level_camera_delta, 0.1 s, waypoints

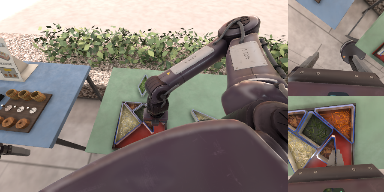R 55 591 202, 1 100 1, 100 0 -9, 3. L -472 444 15, 0 100 0, 91 0 42, 110. Base. Head -25 58. Camera 678, 0 85 53, 100 0 0

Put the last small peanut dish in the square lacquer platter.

R499511500500500500497 L500500500500500500500 B500500500 E501500
